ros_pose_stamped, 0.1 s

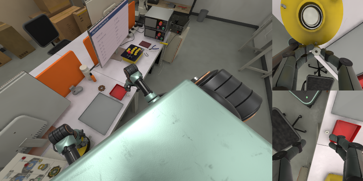R 440 -255 198, 0 0 -100, 75 66 0, 58, tips 0 -38 145, 12 37 146, -12 37 147. L 345 213 155, -4 1 -100, 96 -28 -4, 14, tips 0 15 145, 12 -16 147, -12 -15 146. Base. Camera 105 -40 886, 39 -30 -87, -60 -80 0
right_pose: {position: {x: 0.4398, y: -0.2550, z: 0.1979}, orientation: {x: 0.410, y: 0.912, z: -0.002, w: 0.002}}
right_gripper: {position: 0.0577}
right_thumb: {thumb_x: 0.0000, thumb_y: -0.0381, thumb_z: 0.1453}
right_index: {index_x: 0.0115, index_y: 0.0366, index_z: 0.1465}
right_middle: {middle_x: -0.0115, middle_y: 0.0368, middle_z: 0.1469}
left_pose: {position: {x: 0.3447, y: 0.2135, z: 0.1554}, orientation: {x: -0.801, y: -0.598, z: 0.011, w: 0.016}}
left_gripper: {position: 0.0137}
left_thumb: {thumb_x: 0.0000, thumb_y: 0.0148, thumb_z: 0.1454}
left_index: {index_x: 0.0115, index_y: -0.0165, index_z: 0.1466}
left_middle: {middle_x: -0.0115, middle_y: -0.0154, middle_z: 0.1463}
base: {forward: 0.0000, left: 0.0000, turn_left: 0.000}

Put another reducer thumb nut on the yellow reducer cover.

right_pose: {position: {x: 0.4400, y: -0.2551, z: 0.1980}, orientation: {x: 0.410, y: 0.912, z: -0.002, w: 0.002}}
right_gripper: {position: 0.0584}
right_thumb: {thumb_x: 0.0000, thumb_y: -0.0380, thumb_z: 0.1453}
right_index: {index_x: 0.0115, index_y: 0.0373, index_z: 0.1465}
right_middle: {middle_x: -0.0115, middle_y: 0.0371, middle_z: 0.1469}
left_pose: {position: {x: 0.3441, y: 0.2144, z: 0.1557}, orientation: {x: -0.802, y: -0.597, z: 0.010, w: 0.016}}
left_gripper: {position: 0.0002}
left_thumb: {thumb_x: 0.0000, thumb_y: 0.0053, thumb_z: 0.1414}
left_index: {index_x: 0.0115, index_y: -0.0076, index_z: 0.1436}
left_middle: {middle_x: -0.0115, middle_y: -0.0094, middle_z: 0.1441}
base: {forward: 0.0000, left: 0.0001, turn_left: 0.000}
